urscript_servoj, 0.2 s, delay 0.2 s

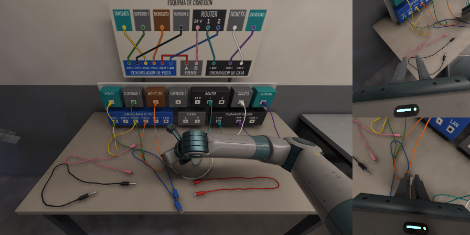R joints 68 24 -80 125 43 -84 59, 559 34 64, 46 34 -82, 59 -81 0, 22. L joints 95 97 -79 107 108 -72 -24, 501 556 244, 48 -33 -82, -56 -83 1, 30. Torso joints 648. Base. Head 0 36. Camera 139 2 590, 81 0 -59, 0 -100 0
servoj([1.1824, 0.4246, -1.3890, 2.1732, 0.7589, -1.4643, 1.0301]) # right
rq_move(212) # right
servoj([1.6510, 1.6872, -1.3840, 1.8698, 1.8873, -1.2608, -0.4103]) # left
rq_move(196) # left
set_torso([0.648])
set_base([0.000, 0.000, 0.0000])
set_head([-0.0019, 0.6283])

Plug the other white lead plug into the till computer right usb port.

servoj([1.0998, 0.4462, -1.4322, 2.1392, 0.6588, -1.3975, 1.0076]) # right
set_base([0.000, 0.000, 0.0001])
